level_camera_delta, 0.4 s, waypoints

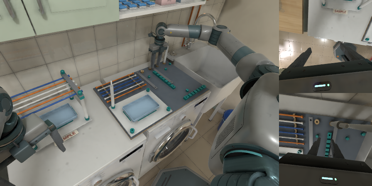R 162 627 948, 0 100 0, 82 1 57, 44. L -252 471 163, 0 100 0, 58 0 82, 128. Base. Camera 736, 5 70 71, 100 -7 0

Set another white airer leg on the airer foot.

R511502529500496500500 L499500500 B500500500
